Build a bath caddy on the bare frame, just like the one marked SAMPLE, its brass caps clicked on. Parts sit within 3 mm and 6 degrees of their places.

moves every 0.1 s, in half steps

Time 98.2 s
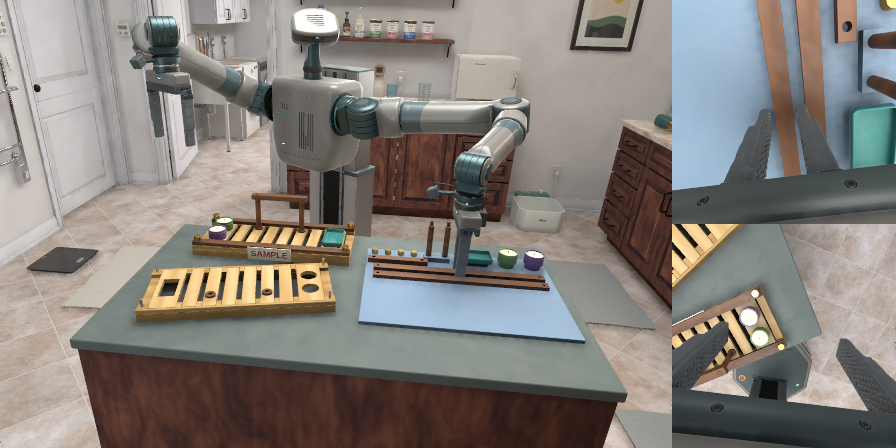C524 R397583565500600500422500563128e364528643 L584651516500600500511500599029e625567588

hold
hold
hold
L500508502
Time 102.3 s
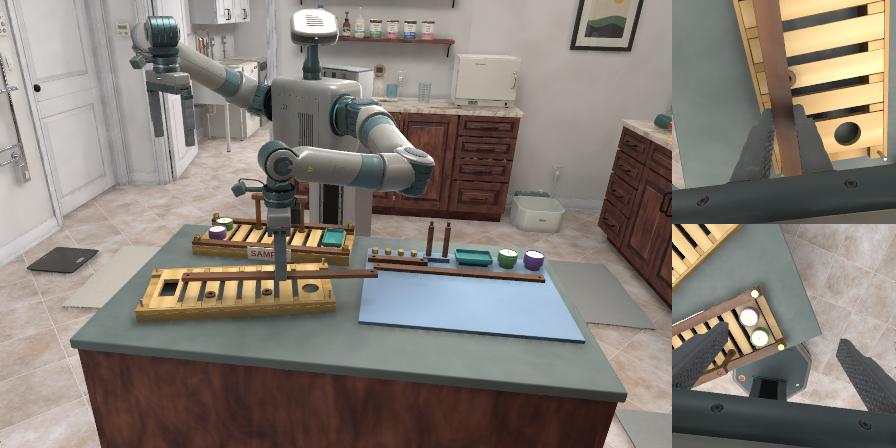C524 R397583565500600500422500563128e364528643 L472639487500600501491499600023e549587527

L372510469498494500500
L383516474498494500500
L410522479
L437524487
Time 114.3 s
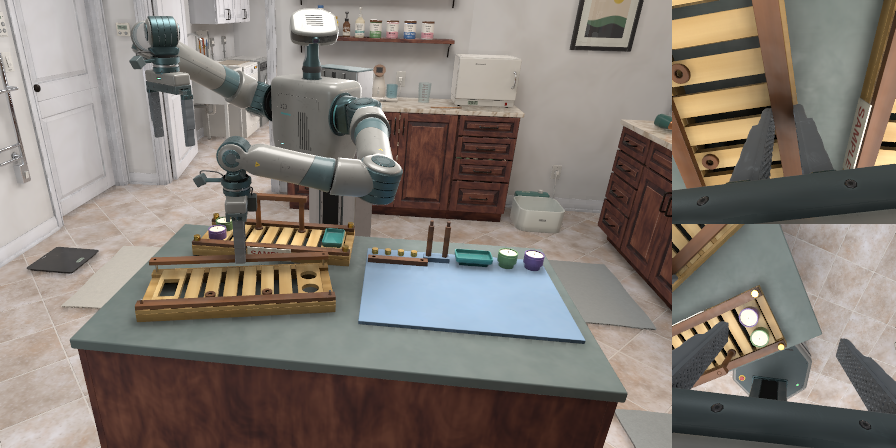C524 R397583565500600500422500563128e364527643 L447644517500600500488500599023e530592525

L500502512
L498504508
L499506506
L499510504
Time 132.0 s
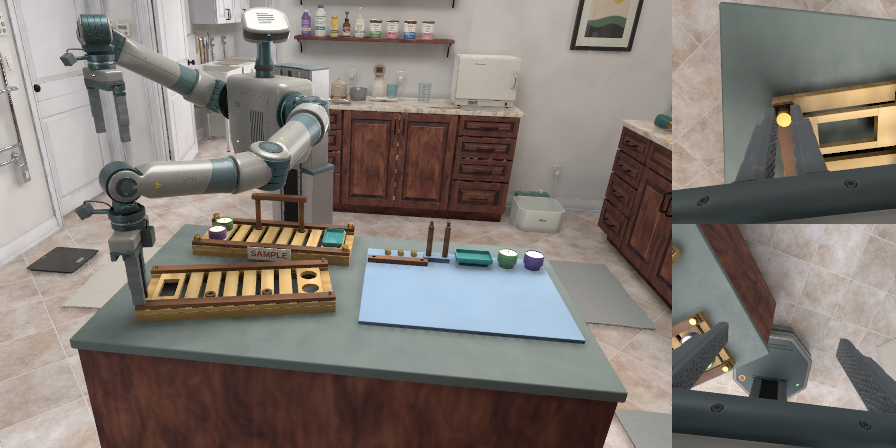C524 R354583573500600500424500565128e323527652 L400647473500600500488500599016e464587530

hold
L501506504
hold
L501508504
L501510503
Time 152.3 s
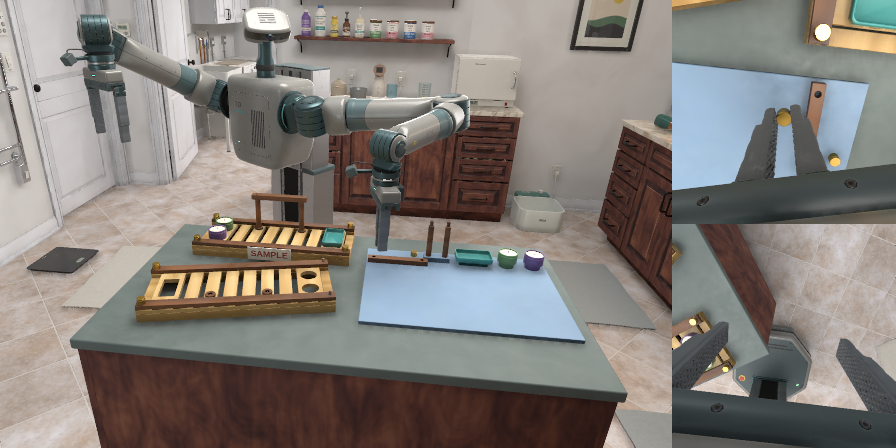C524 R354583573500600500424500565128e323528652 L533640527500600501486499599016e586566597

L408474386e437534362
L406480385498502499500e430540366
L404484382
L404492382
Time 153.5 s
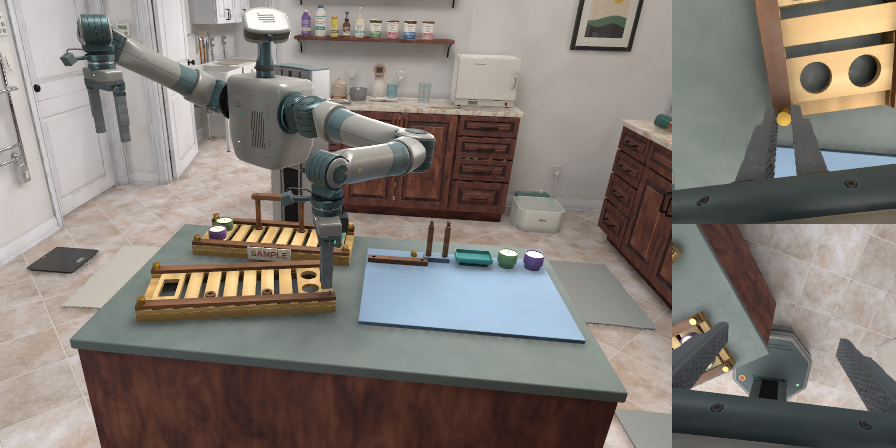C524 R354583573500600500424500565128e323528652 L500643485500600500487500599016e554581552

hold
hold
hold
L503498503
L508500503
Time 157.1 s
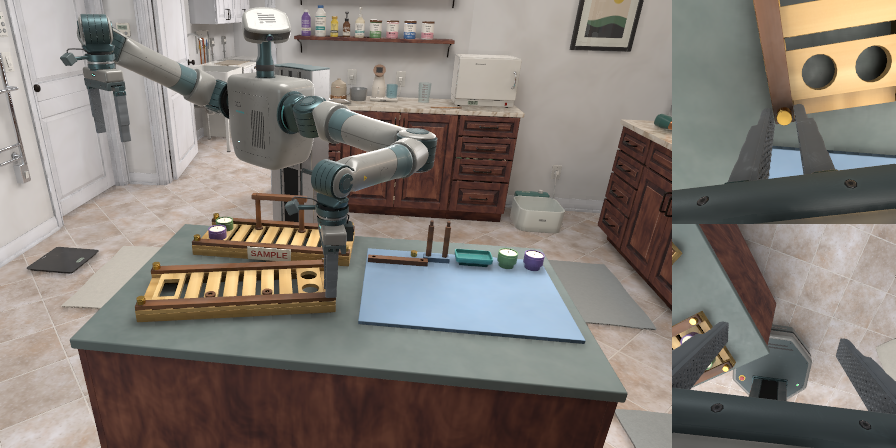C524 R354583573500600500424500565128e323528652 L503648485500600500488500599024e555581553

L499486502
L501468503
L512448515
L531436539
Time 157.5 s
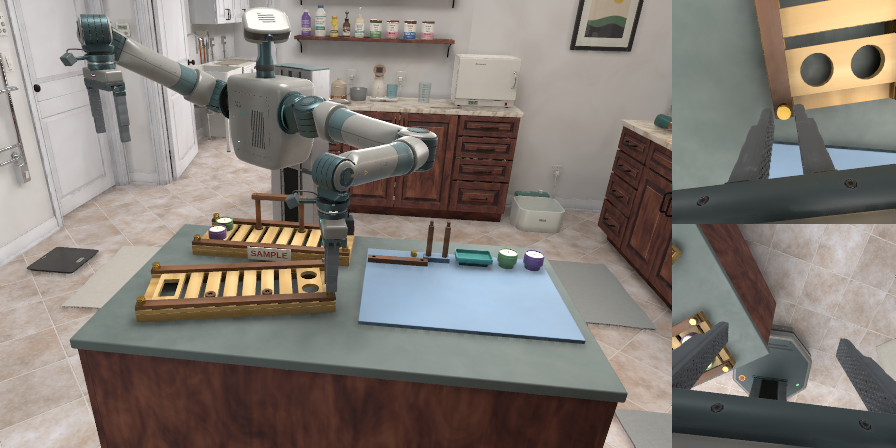C524 R354583573500600500424500565128e323528652 L503643486500600500488500599024e555581553

L555440565
L577454587
L588470602500498500500
L592484610
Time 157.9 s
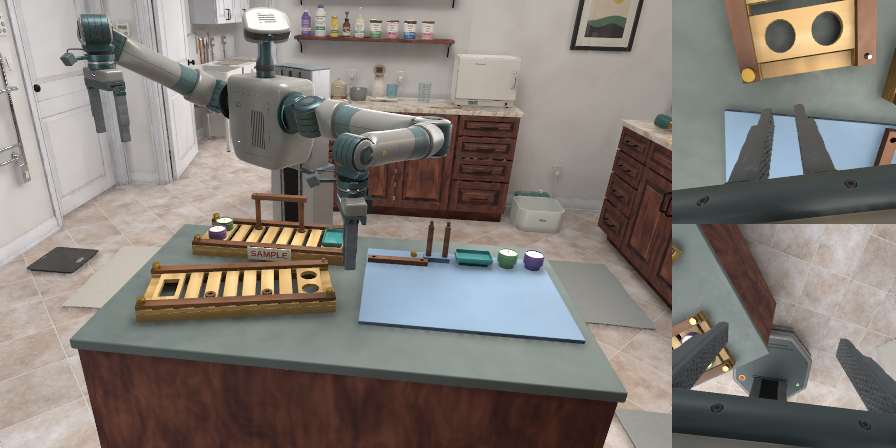C524 R354583573500600500424500565128e323528652 L515636499500600499487501599024e566575564

L594492611e579456610
L594498611e575462616
L596504611
L595508613
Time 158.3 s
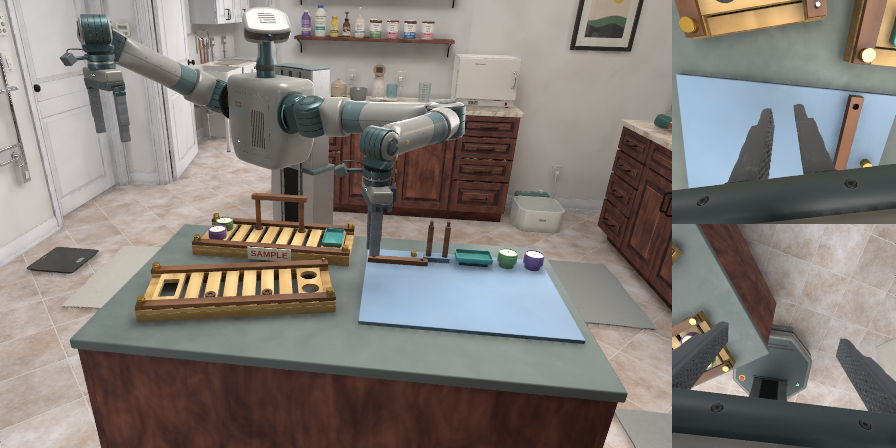C524 R354583573500600500424500565128e323528652 L530636516500600499487501599024e579568583

L595512613502498501500
L593514613e545470627
L594518611e538474629
L592524610500498500500e532482629
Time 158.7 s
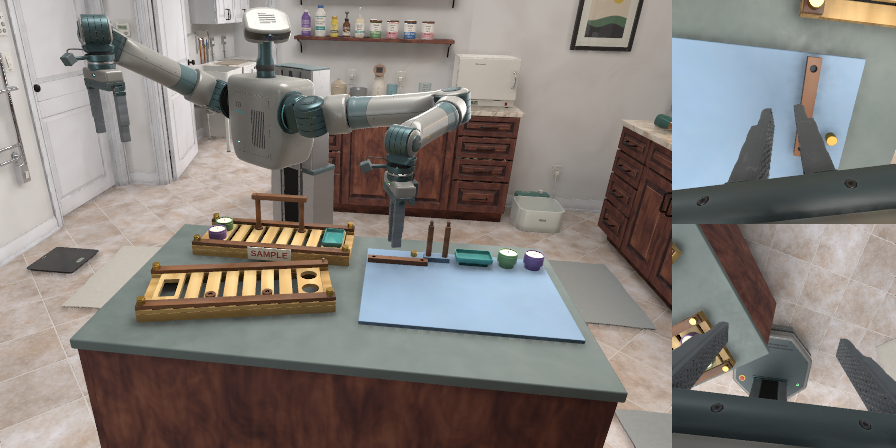C524 R354583573500600500424500565128e323528652 L545639533500600500486500599024e588563604

L590532605e524484621
L582540596e518494609
L566544577e512500585
L546546555e507506556
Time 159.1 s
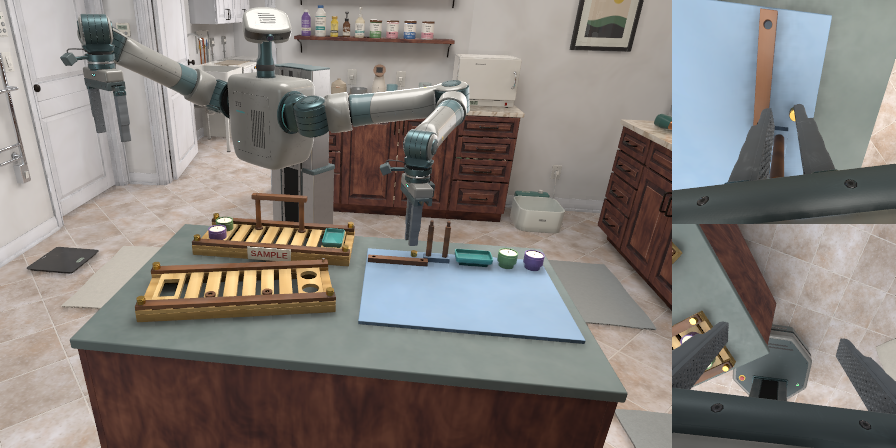C524 R354583573500600500424500565128e323528652 L558646547500600499486500599024e591561623

L526536535e503506527
L513522517
hold
hold
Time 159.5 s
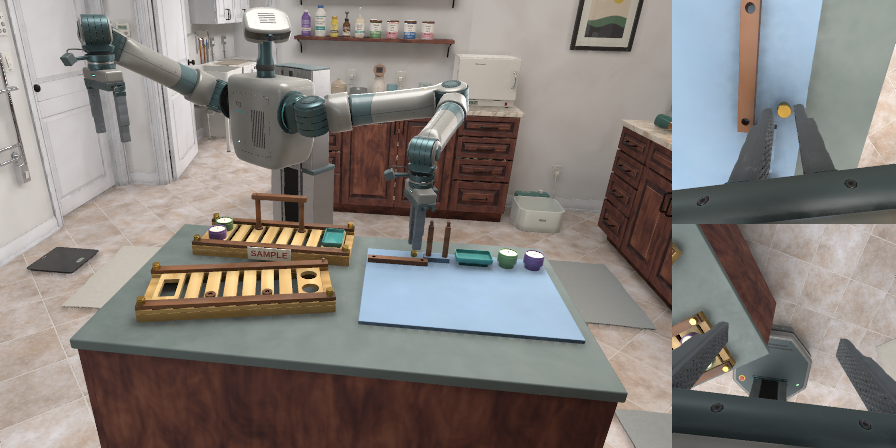C524 R354583573500600500424500565128e323528652 L560649550500600500486500599024e592562627

hold
hold
L501510503
L501522503
L501530503
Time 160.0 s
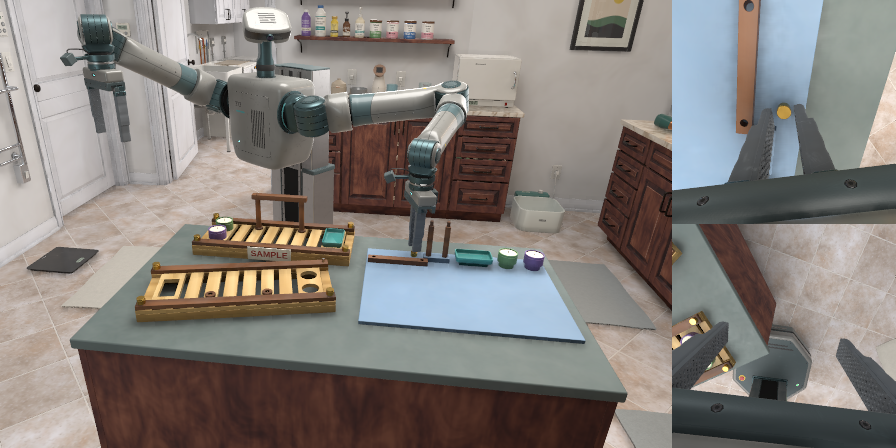C524 R354583573500600500424500565128e323528652 L560651550500600500486500599024e592562627

L499532502
L499524502
hold
hold
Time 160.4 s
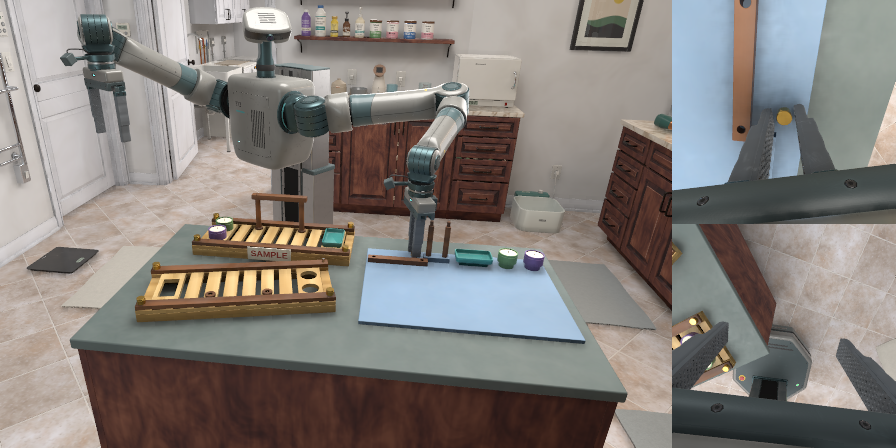C524 R354583573500600500424500565128e323528652 L560656550500600500486500599024e592563626

L501500504
hold
L499500502500500500475
hold
L499498502
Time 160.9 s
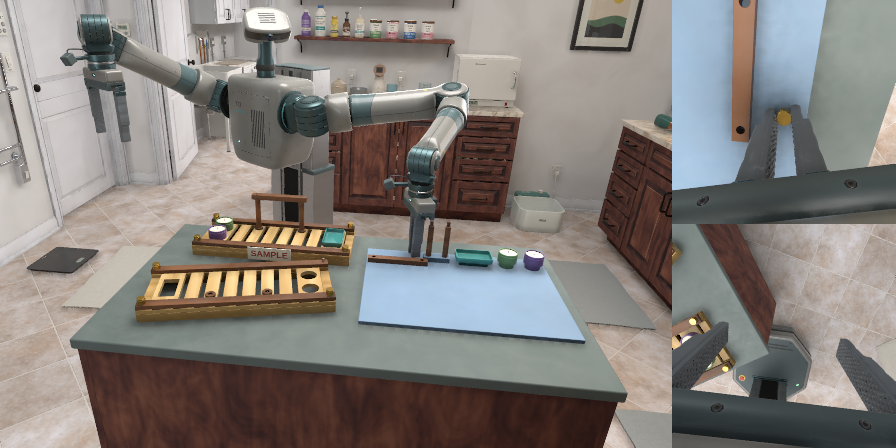C524 R354583573500600500424500565128e323528652 L560656550500600500486500599016e592563626

hold
L497488501
L494468500e499498497
L473448492e498494489
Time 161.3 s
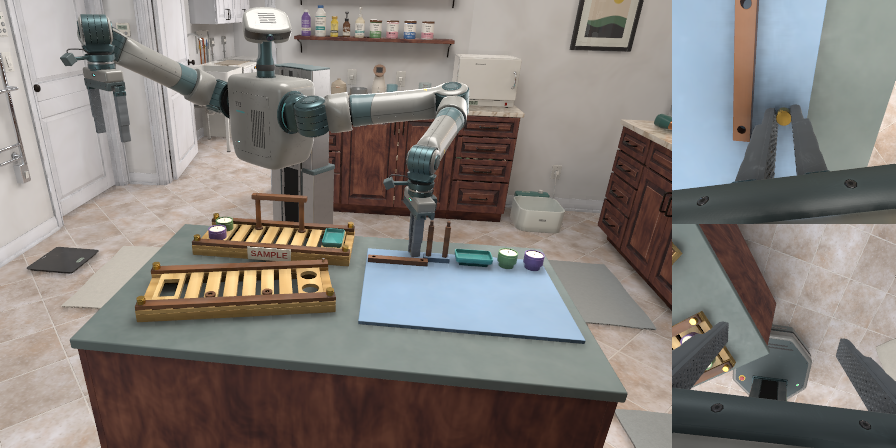C524 R354583573500600500424500565128e323528652 L560655550500600500486500599016e592563626

L444434480e495490466
L412432468e490492435
L389438455500502500500e485496407
L375448452e480508391
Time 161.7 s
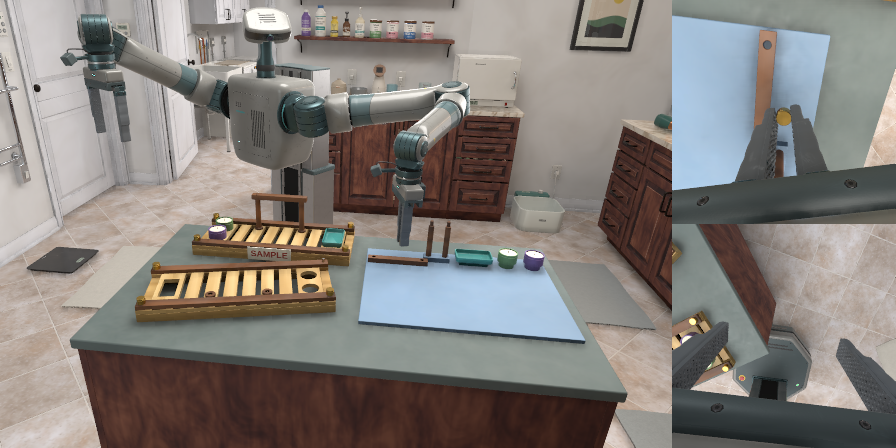C524 R354583573500600500424500565128e323528652 L549644545500600500486500599016e591561618

L368458448e474516378
L363466448500502500500e464522366
L362474448e457530361
L362482448
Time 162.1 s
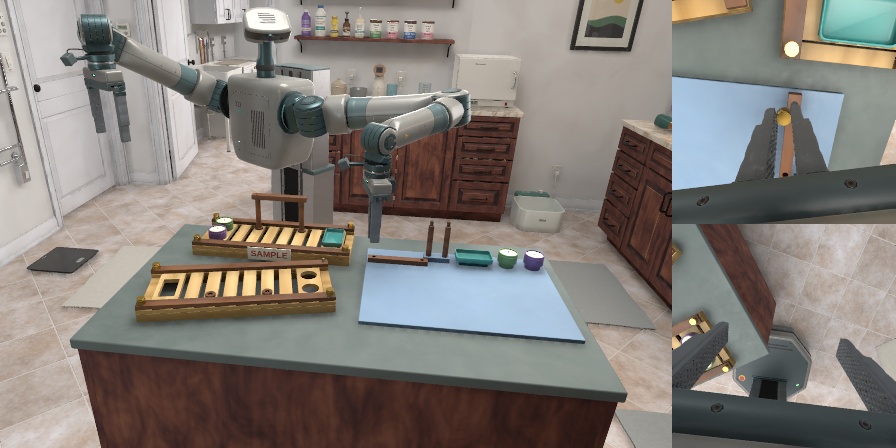C524 R354583573500600500424500565128e323528652 L531639538500600500487500599016e586564598

L360490445
L366498447499502502500
L373508452
L393520461
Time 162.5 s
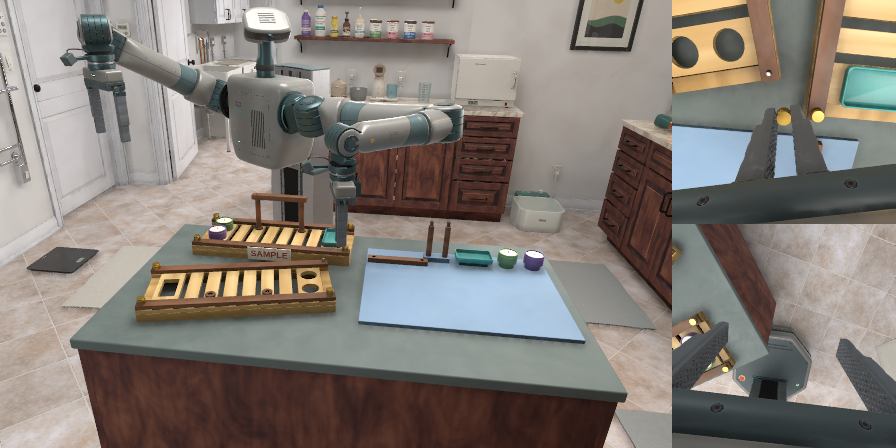C524 R354583573500600500424500565128e323528652 L509638529500600500487500599016e576570577

L423528472
L452526485
L477516494
hold
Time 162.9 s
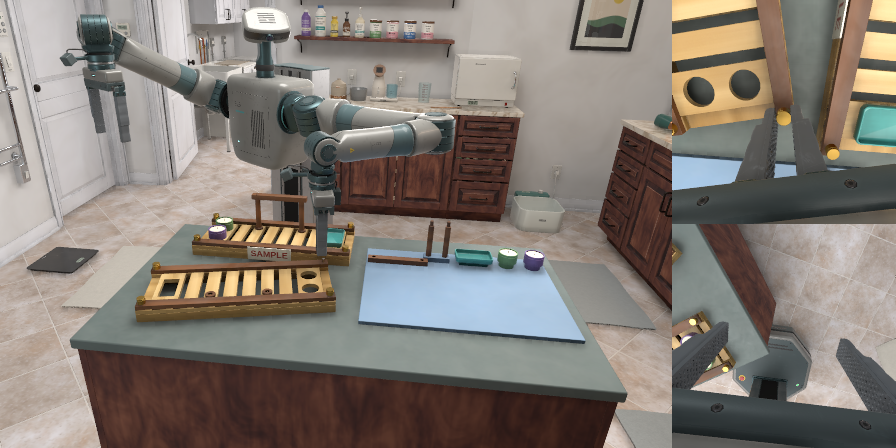C524 R354583573500600500424500565128e323528652 L496643524500600500488500599016e569574567

hold
hold
hold
L501500503
L505502504
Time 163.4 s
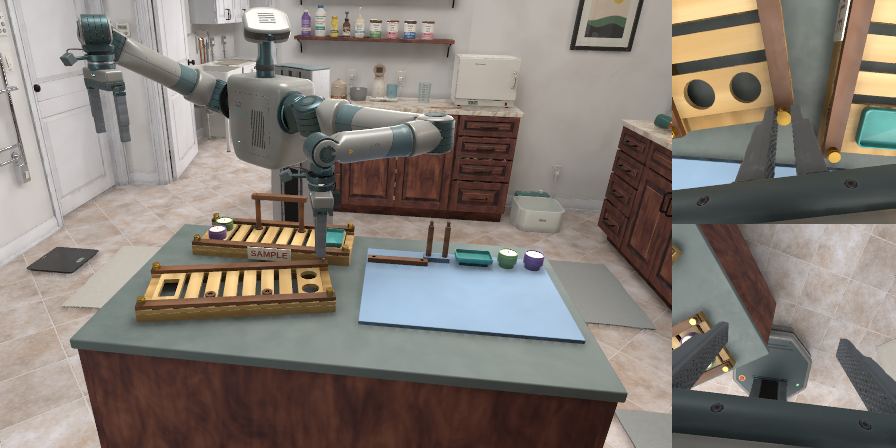C524 R354583573500600500424500565128e323528652 L496643524500600500488500599016e569574567

L509504505
L513506505
L511506504
L507506505
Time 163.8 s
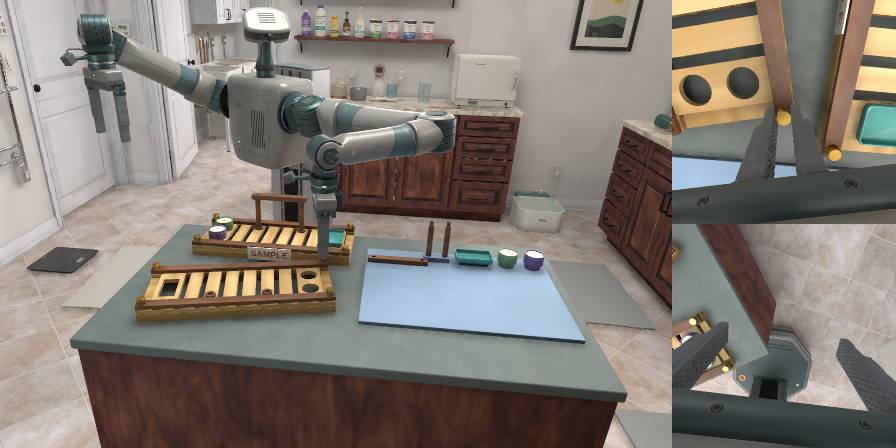C524 R354583573500600500424500565128e323528652 L498644524500600500488500599016e570573568

L503506503
L501508503
L499508502
L499510502
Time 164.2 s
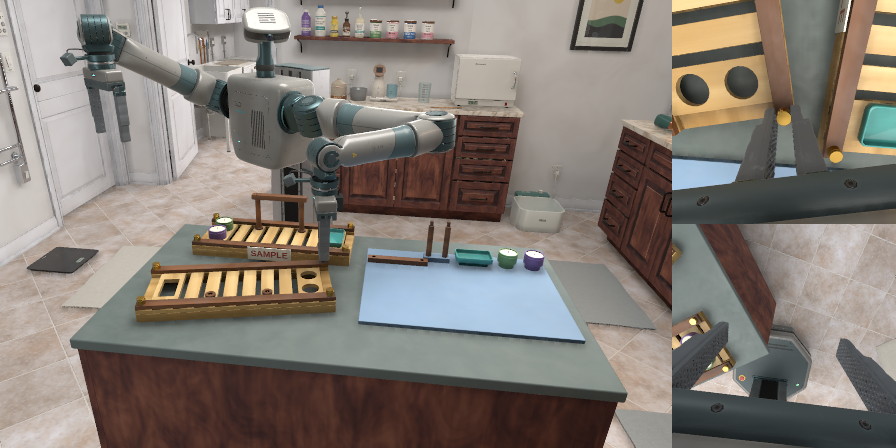C524 R354583573500600500424500565128e323528652 L498646524500600500488500599016e570573569

L499510502
L499512502
L499510502
L499508502
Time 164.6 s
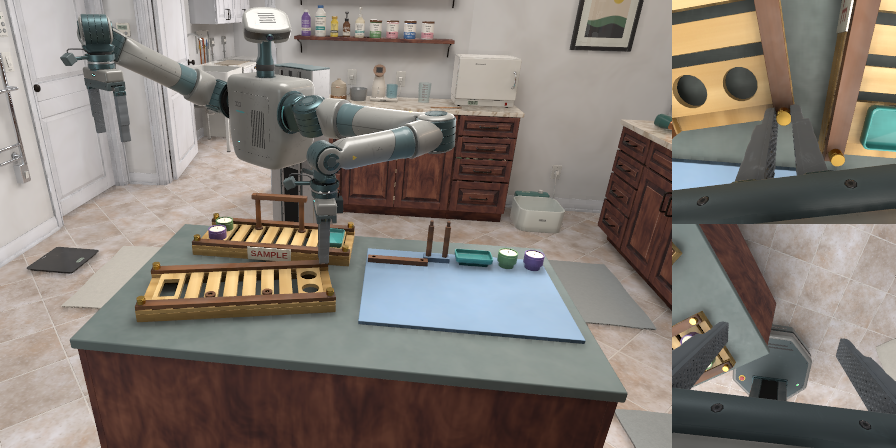C524 R354583573500600500424500565128e323528652 L498648524500600500488500599016e570573569

L499508502
L499510502
hold
L499498502
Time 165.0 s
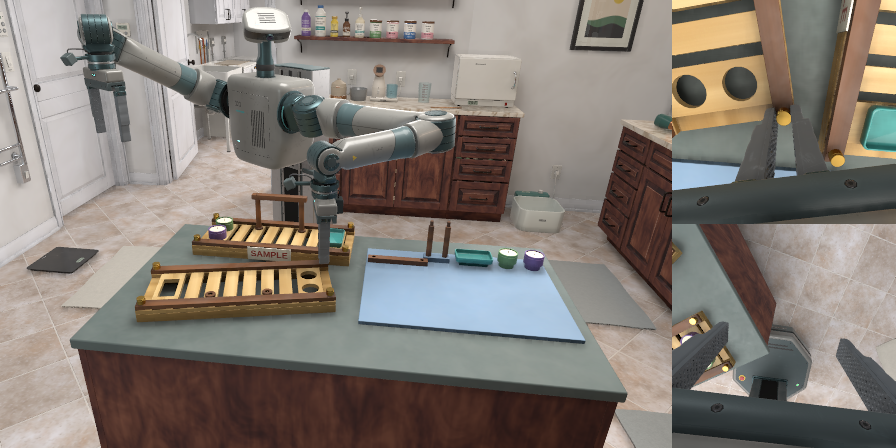C524 R354583573500600500424500565128e323528652 L498648524500600500488500599016e570573569

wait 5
L499496502
L499494502
hold
hold
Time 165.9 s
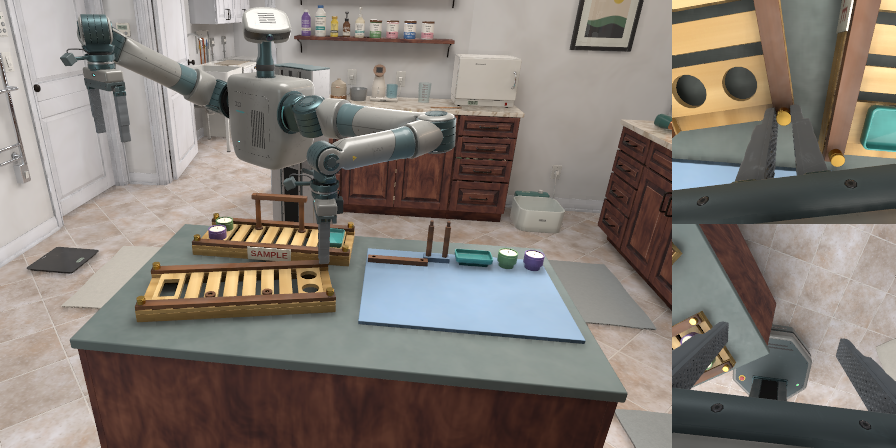C524 R354583573500600500424500565128e323528652 L498648524500600500488500599016e570573569

L499494502500500500510
L499494504500500500508
hold
hold
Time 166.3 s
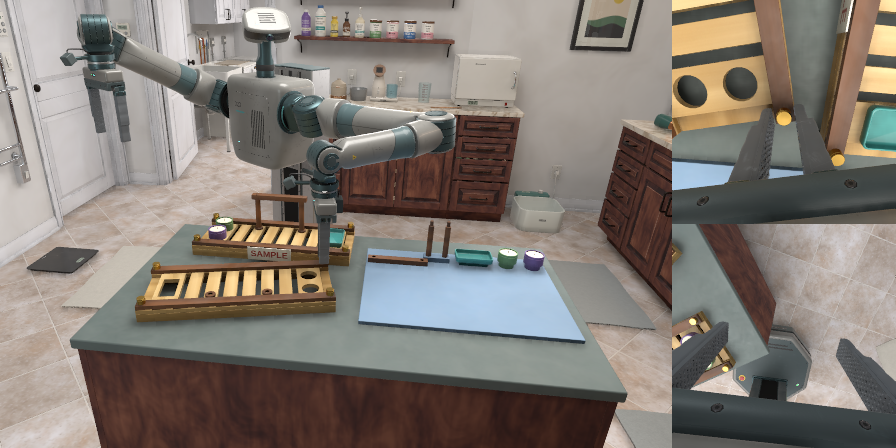C524 R354583573500600500424500566128e323528652 L498647524500600500488500599024e570573569

L501494503
L501478503
L503456503
L523434506500502500500
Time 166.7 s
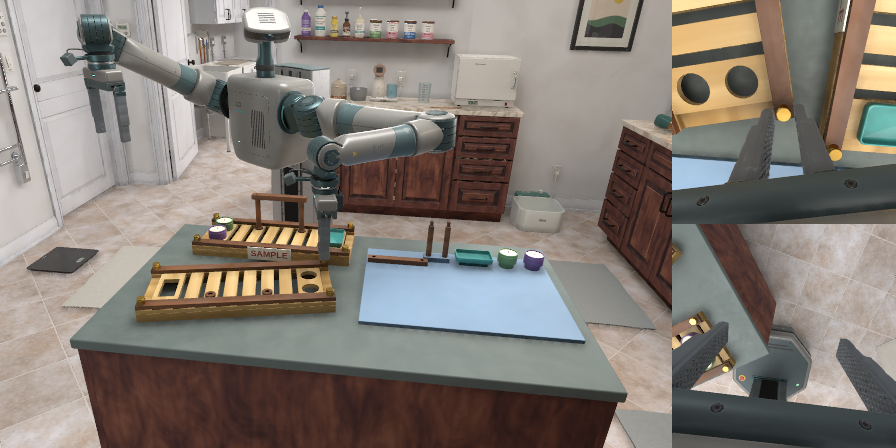C524 R354583573500600500424500565128e323528652 L498644524500600500488500599024e570573569

L551418512500504500515
L585418518500506500500
L609426523500508500514
L625438524500508500500e554470596
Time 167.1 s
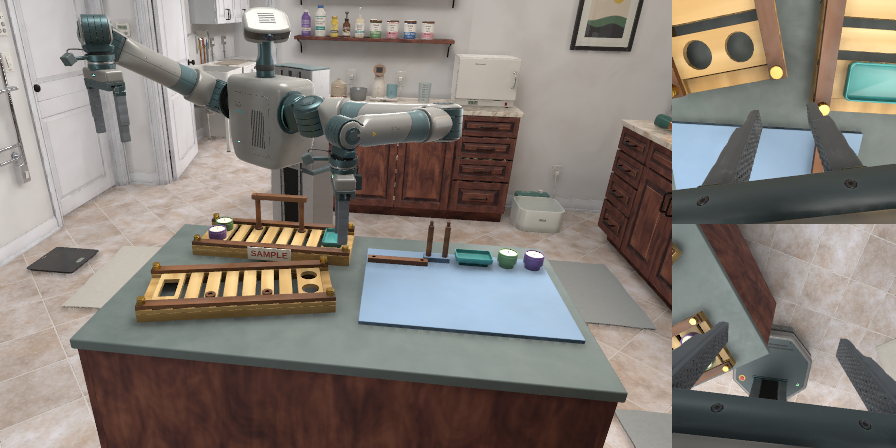C524 R354583573500600500424500565128e323528652 L511632526500600500491500600054e577569578

L632448524500508500514
L635456526500508500500
L637462526501510498500
L639466527501510498500
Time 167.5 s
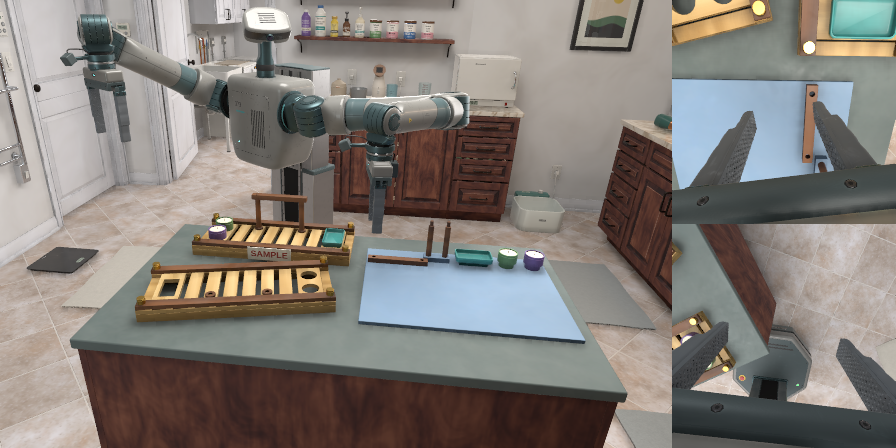C524 R354583573500600500424500565128e323528652 L533625530499600500496500600068e585564595

L641468528501510498500e529484591
L643472528501508498500e526492588
L643476528498508499500e521498582
L643482528498508499500
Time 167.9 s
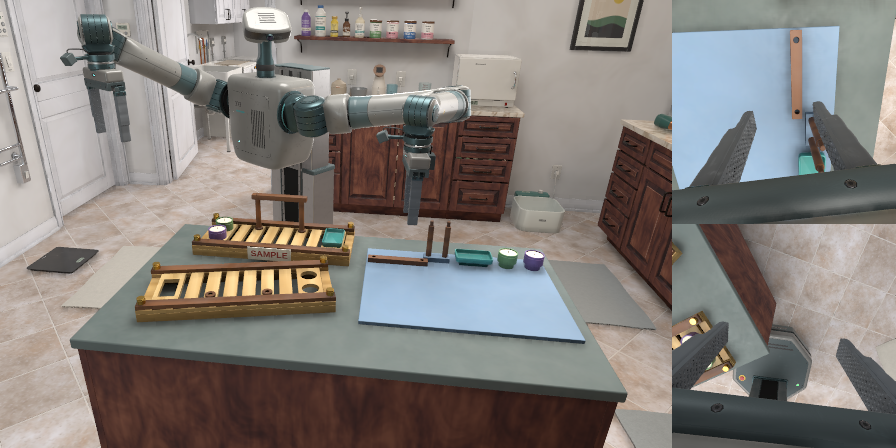C524 R354583573500600500424500565128e323528652 L555621534499600500501500600068e589562610

L643488528499510497500
L644494527501510498500
L644500527501510498500
L642510526501508498500
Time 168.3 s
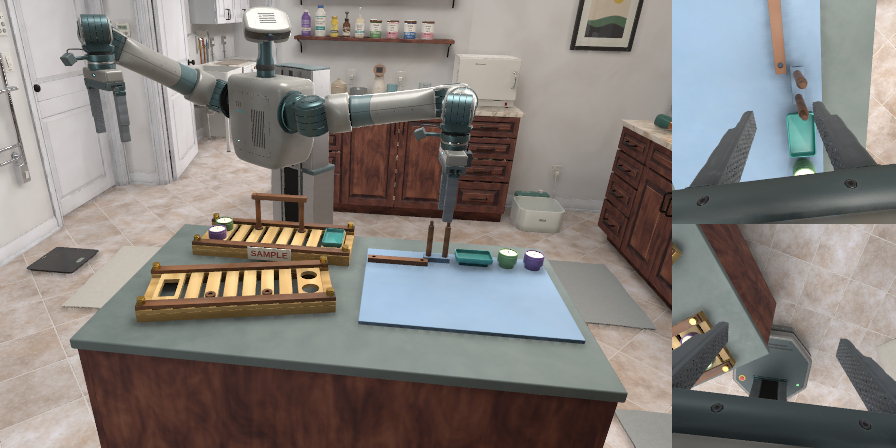C524 R354583573500600500424500565128e323528652 L578620537499600500507500600068e591561620

L637524526499508497500e507518534
L619552524499508497500
L595580520
L561602514
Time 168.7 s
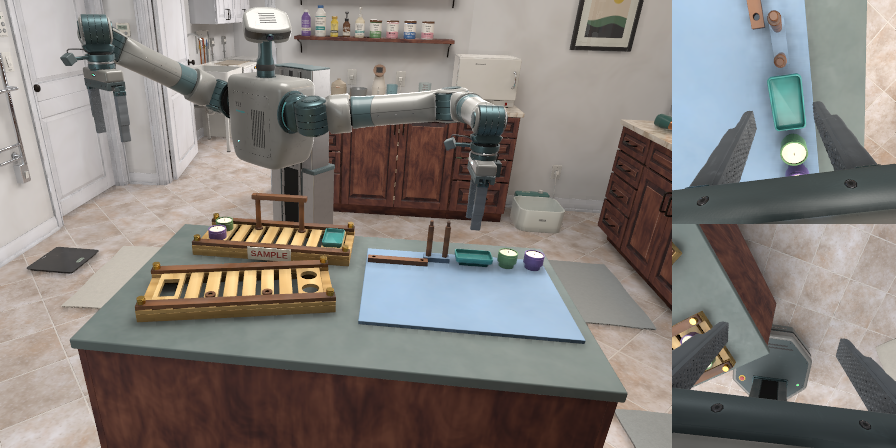C524 R354583573500600500424500565128e323528652 L597629541499600500511500599068e592565625

L531608507499502497500
L511594504
L501572503
L499544504
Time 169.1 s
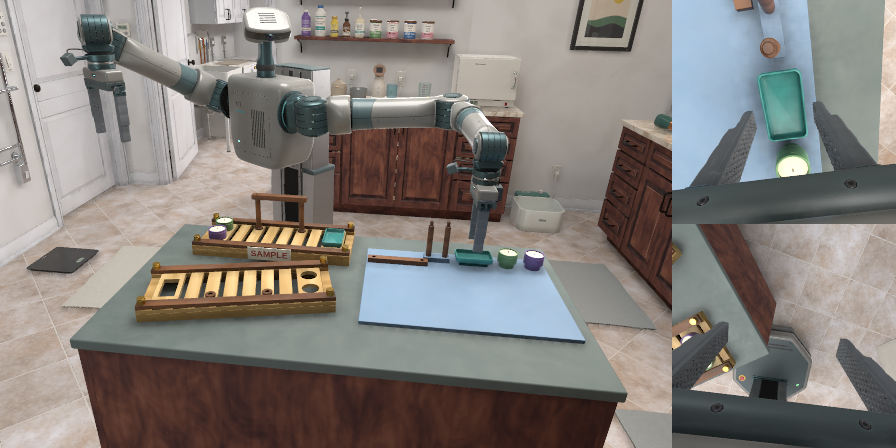C524 R354583573500600500424500565128e323528652 L599643541500600500511500599068e593570626

hold
hold
hold
hold
L500512500
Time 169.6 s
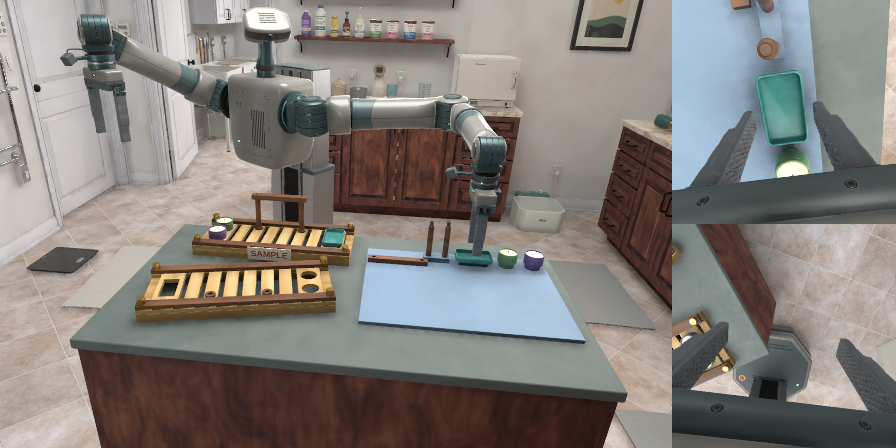C524 R354583573500600500424500565128e323528652 L599646541500600500511500599068e593571626

L500524500
L500534500
L499534502e501524492
L499526504e501520498
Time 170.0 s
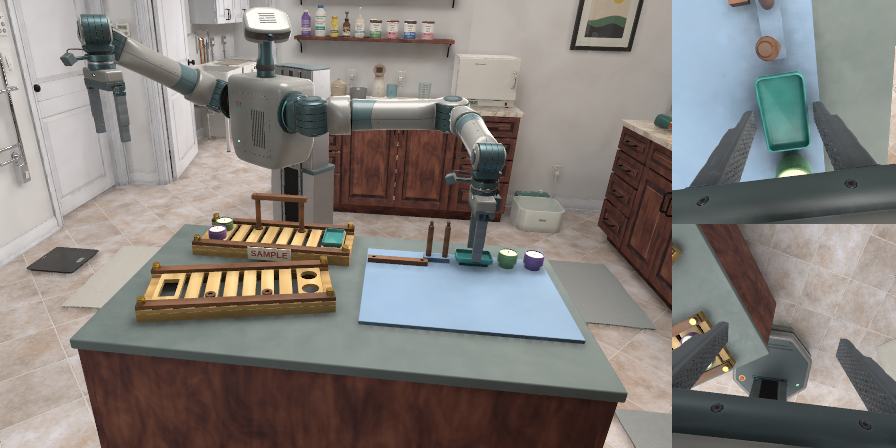C524 R354583573500600500424500565128e323528652 L599651541500600500511500599068e593573625

L499516502e500512494
hold
L501502503
hold
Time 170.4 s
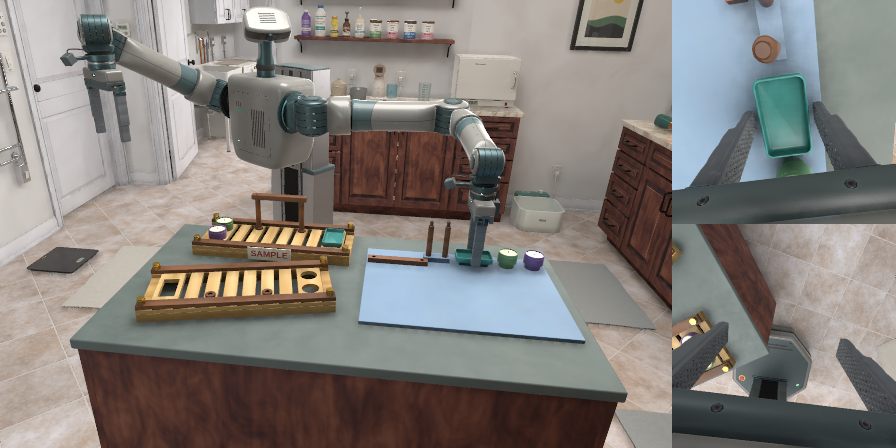C524 R354583573500600500424500565128e323528652 L599653541500600500511500599068e593574625

L501498503499500502476
hold
hold
L499498504500500500500
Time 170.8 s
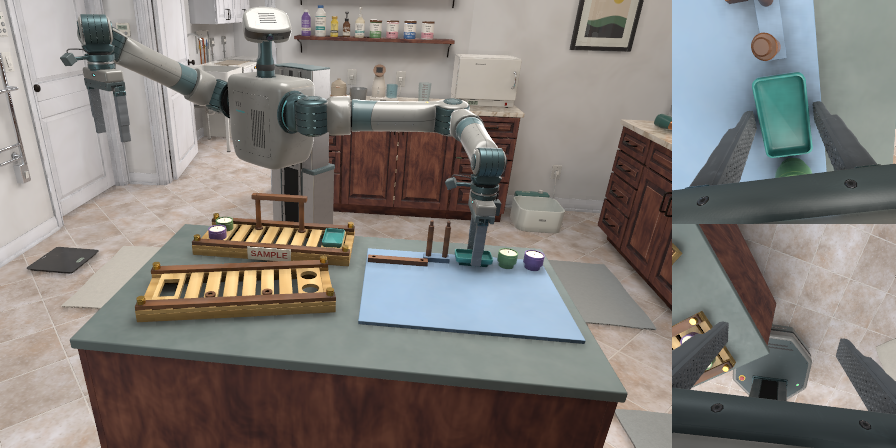C524 R354583573500600500424500565128e323528652 L599653541500600500511500599068e593575625

hold
hold
hold
hold
L499494502
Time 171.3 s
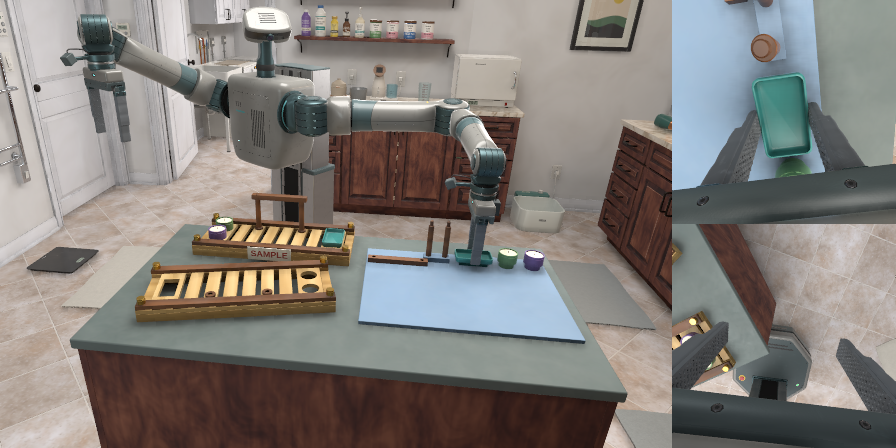C524 R354583573500600500424500565128e323528652 L599653541500600500511500599055e593574625

L499474502
L499446502
L499410502
L501382504
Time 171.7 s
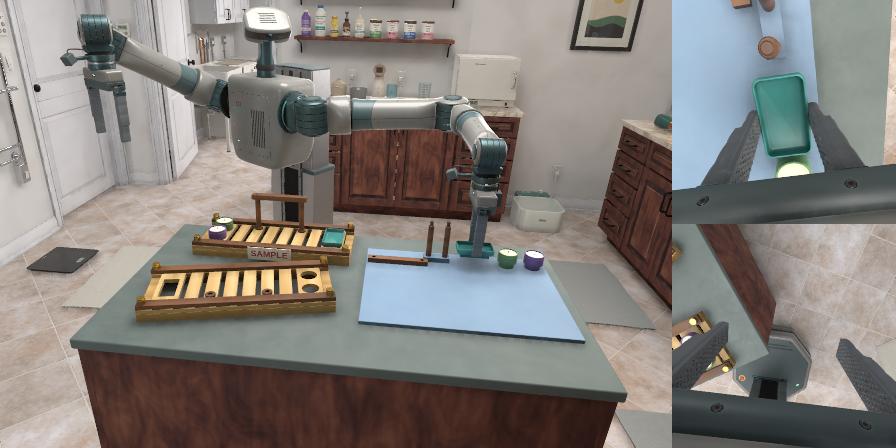C524 R354583573500600500424500565128e323528652 L599644541500600500511500599055e593572626

L499362504e496454494
L495354502e495454492
L472362496500506500500
L443376488500514500500
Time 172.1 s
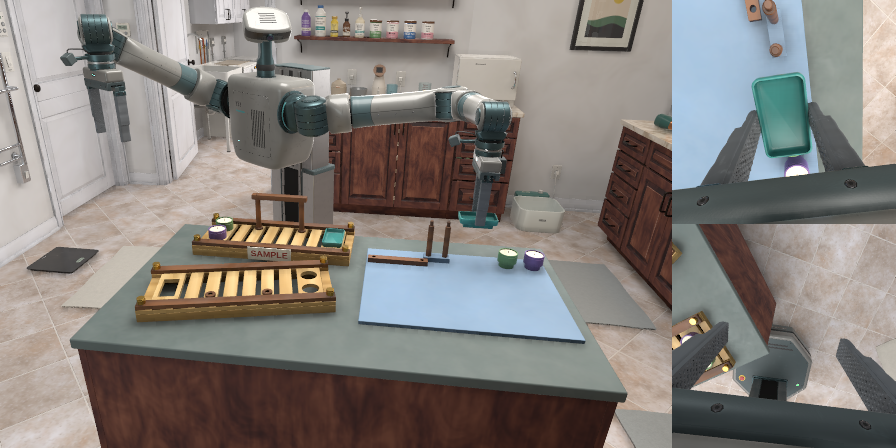C524 R354583573500600500424500565128e323528652 L597622540500600500513500599055e592564626

L406404479500522500500
L381432472500526500500
L364458470502528501500e485458452
L357474467502528501500e484462445
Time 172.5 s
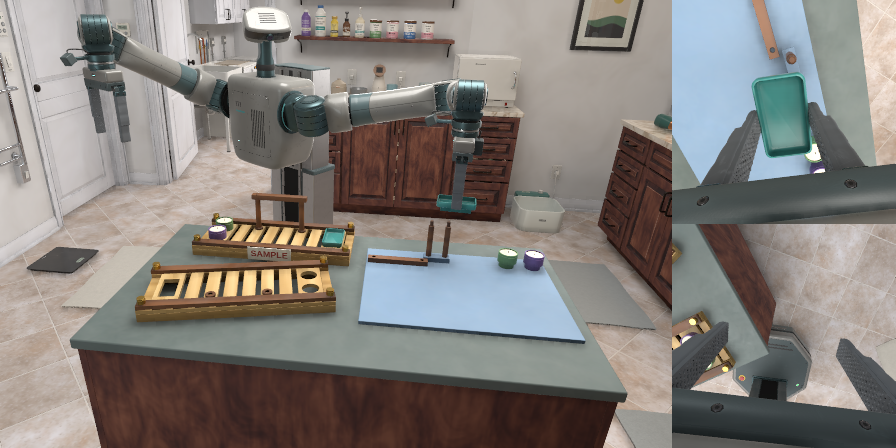C524 R354583573500600500424500565128e323528652 L579612536501600500526500596055e591559620

L354486468501528503500
L352494468499530502500
L352500468499530502500
L353504466499528502500
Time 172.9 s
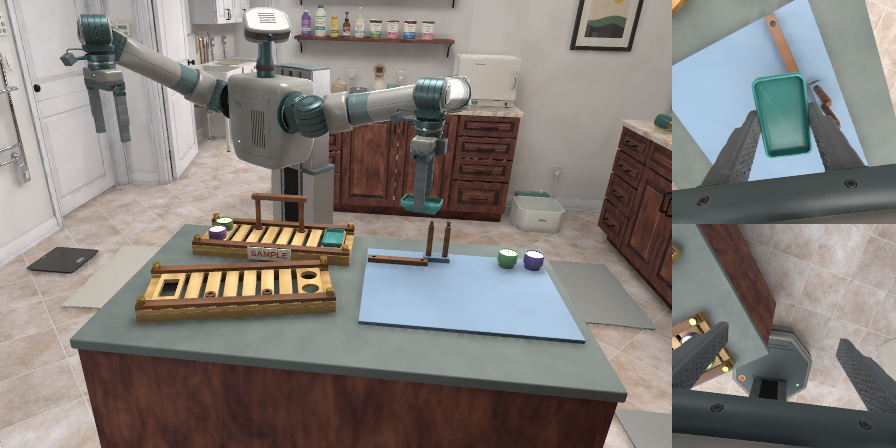C524 R354583573500600500424500565128e323528652 L556611530501600500542500591055e588555610

L353508466499528502500
L353510466499528502500
L354512468499530502500e462536388
L354514468499530502500
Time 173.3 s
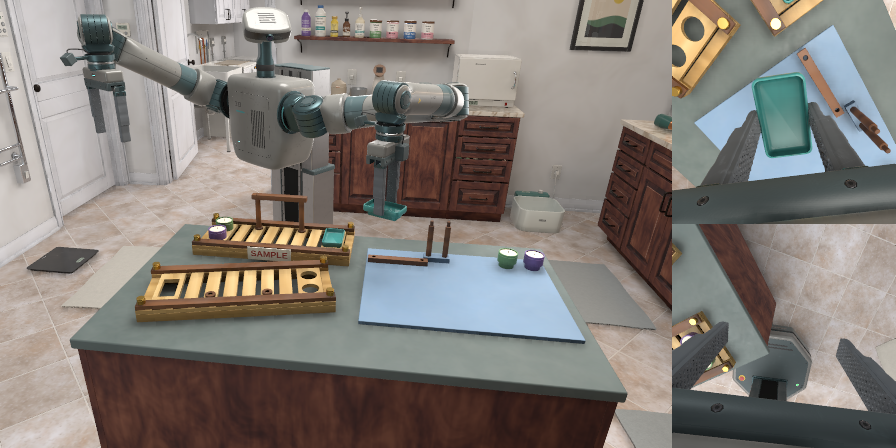C524 R354583573500600500424500565128e323528652 L532613524501600500555500583055e583558594

L354518468499528502500
L354520468499528502500
L354520468500528500500
L354522468500530500500
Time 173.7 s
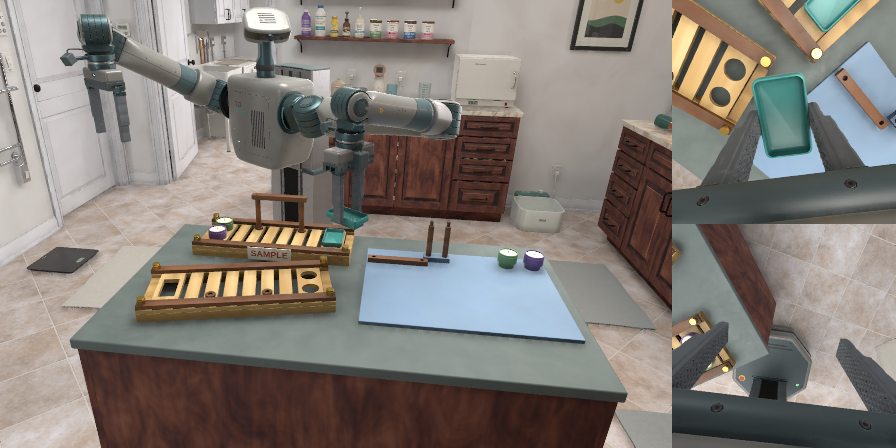C524 R354583573500600500424500565128e323528652 L509616518500600500568500574055e574566575

L355524466500528500500
L355524466499528502500
L357526467499528502500e387572389
L356526469499528502500e381564399
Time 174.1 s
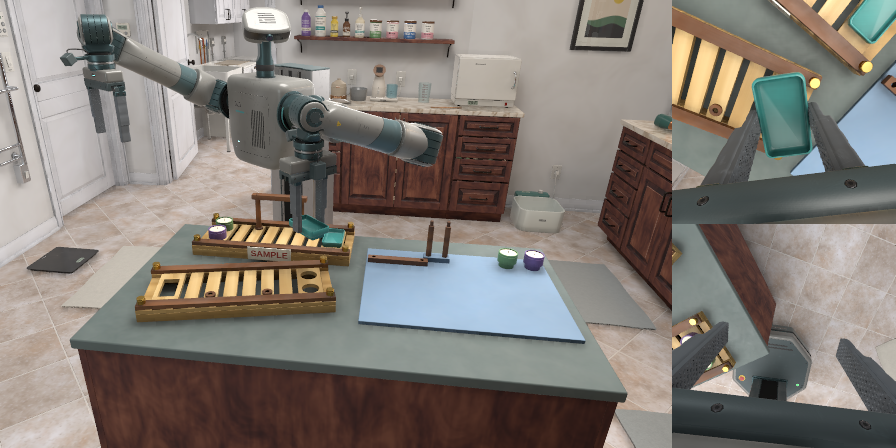C524 R354583573500600500424500565128e323528652 L486621512500600501578500562055e558578555

L356526469500530500500e376558408
L354528468498530499500e374546418
L355530466497530501500e375526427
L357532467497528501500e380512437
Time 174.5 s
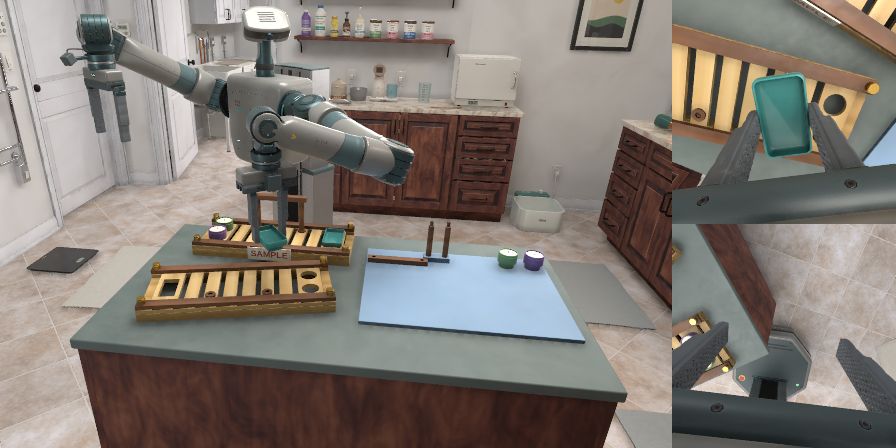C524 R354583573500600500424500565128e323527652 L463626507500600501588499548055e538586542

L358532468497528501500e380502444
L359532468497528501500e374508450
L358536468497528501500e371510455
L358538468497528501500e369516463
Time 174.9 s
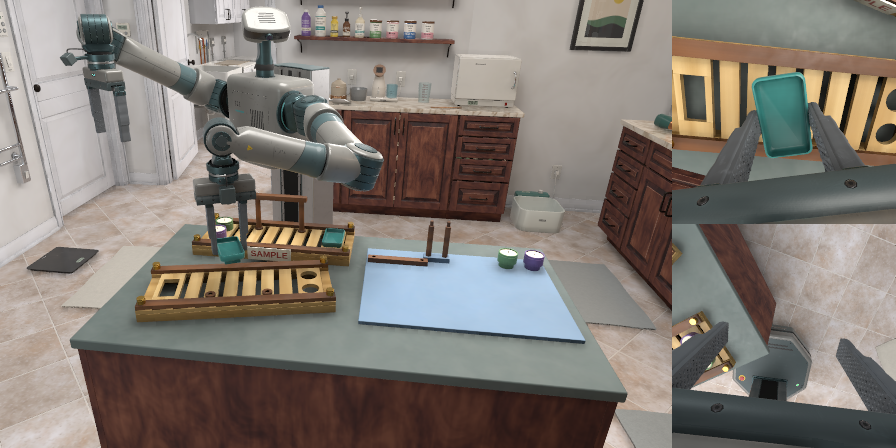C524 R354583573500600500424500565128e323527652 L441632501500600501594499534055e519587533

L360542468497528501500e364522470
L363544467497528501500e361524477
L370546470497528501500e369520485
L382548472497524501500
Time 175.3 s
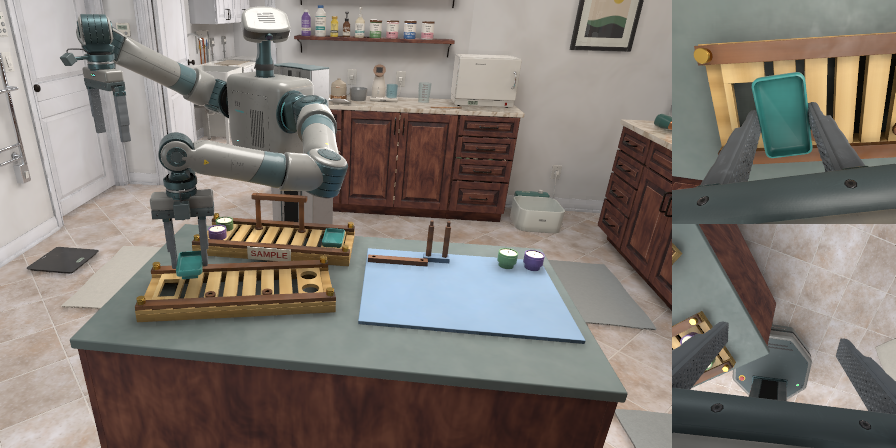C524 R354583573500600500424500565128e323527652 L419639496501600501598499519055e498590529

L408546479497518501500
L435538485497512501500
L466526494
hold
